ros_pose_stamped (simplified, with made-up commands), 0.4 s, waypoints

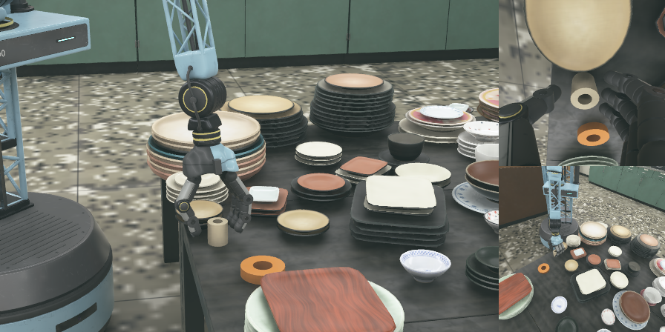R 681 67 47, 14 -5 -99, 58 82 4, 65, tips 0 -46 176, 30 43 178, 0 42 178, -30 42 178. Camera 1668 -1255 779, -53 78 -34, 83 56 0
pose: {position: {x: 0.6808, y: 0.0673, z: 0.0469}, orientation: {x: 0.304, y: 0.950, z: -0.002, w: 0.075}}
gripper: {position: 0.0647}
thumb: {thumb_x: 0.0000, thumb_y: -0.0456, thumb_z: 0.1758}
index: {index_x: 0.0303, index_y: 0.0427, index_z: 0.1783}
middle: {middle_x: 0.0000, middle_y: 0.0424, middle_z: 0.1780}
ring: {ring_x: -0.0303, ring_y: 0.0424, ring_z: 0.1780}

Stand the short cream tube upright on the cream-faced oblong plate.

pose: {position: {x: 0.6800, y: 0.0678, z: 0.0467}, orientation: {x: 0.312, y: 0.947, z: -0.003, w: 0.075}}
gripper: {position: 0.0625}
thumb: {thumb_x: 0.0000, thumb_y: -0.0436, thumb_z: 0.1758}
index: {index_x: 0.0303, index_y: 0.0406, index_z: 0.1783}
middle: {middle_x: 0.0000, middle_y: 0.0404, middle_z: 0.1780}
ring: {ring_x: -0.0303, ring_y: 0.0404, ring_z: 0.1780}
